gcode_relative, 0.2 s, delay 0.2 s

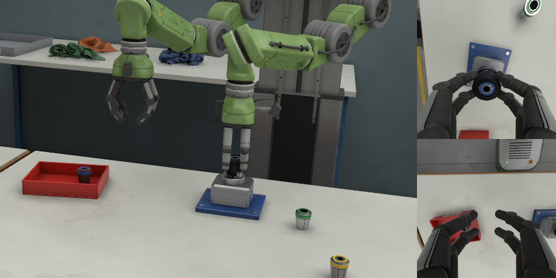R 443 -363 159, 0 0 -100, 0 100 0, 31, tips 18 -23 147, 18 24 147, -18 23 147, -18 -23 147. L 534 -99 105, 0 0 -100, 99 15 0, 29, tips 20 22 146, 18 -23 146, -18 -23 146, -18 24 146. Base. Camera 1787 73 544, -94 -18 -30, -20 98 5

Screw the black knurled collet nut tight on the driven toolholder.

T1 G91 G1 X0.0 Y0.0 Z0.0 A0.0 B0.0 C0.0 S30.5
T2 G91 G1 X0.0 Y0.0 Z0.0 A0.1 B0.0 C-10.5 S14.3
